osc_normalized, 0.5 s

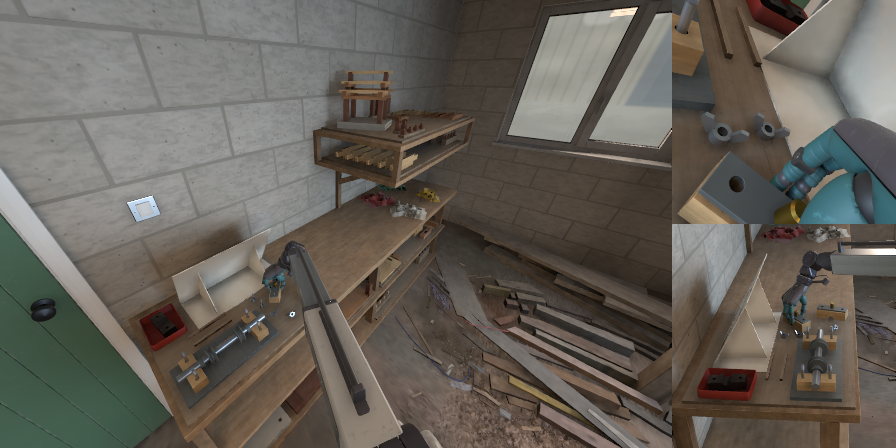R 817 -154 848, 0 0 -100, 57 82 0, 39, tips 15 16 122, 24 70 123, 7 70 123, -8 30 73, -17 31 65. Base. Camera 25 114 1685, 66 -53 -53, -62 -78 0

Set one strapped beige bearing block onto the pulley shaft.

[-0.040, 0.089, 0.176, 0.010, 0.011, 0.051, 0.48, 0.000, 0.000, 0.000, 0.000, 0.000, 0.000, 0.000, 0.000, 0.000, 0.002, -0.009, -0.032, -0.001, -0.006, -0.025, 0.000, 0.000, 0.000]
